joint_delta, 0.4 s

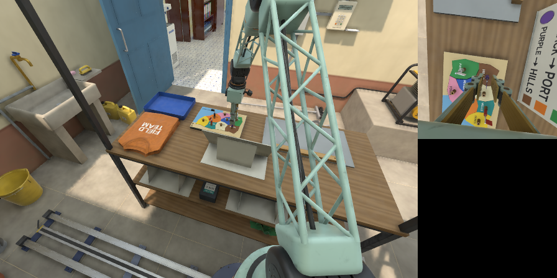R joints 15 52 91 0 37 -68, 862 -227 99, 1 -1 -100, -80 60 -1, 26. Torso joints 224. Base. Camera 57 186 826, 67 -21 -71, -30 -95 0

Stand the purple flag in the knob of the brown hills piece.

R500449488501565499500
